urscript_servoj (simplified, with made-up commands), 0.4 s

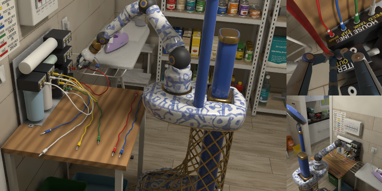R joints 45 48 31 98 137 -6 160, 661 -188 135, 61 0 -79, 68 52 52, 0, tips 0 -9 144, 10 2 144, -5 -1 142. Torso joints 583. Base. Camera -39 1747 1075, 14 -87 -48, -98 -18 4
servoj([0.7850, 0.8326, 0.5350, 1.7109, 2.3884, -0.1112, 2.7959])
rq_move(254)
set_thumb([0.000, -0.009, 0.144])
set_index([0.010, 0.002, 0.144])
set_middle([-0.005, -0.001, 0.142])
set_torso([0.583])
set_base([0.000, 0.000, 0.0000])

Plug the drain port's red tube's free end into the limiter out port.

servoj([0.7820, 0.8250, 0.5228, 1.7259, 2.3876, -0.0885, 2.8001])
rq_move(241)
set_thumb([0.000, 0.004, 0.136])
set_index([-0.010, -0.006, 0.131])
set_middle([0.009, -0.006, 0.132])
set_base([0.000, 0.000, 0.0002])
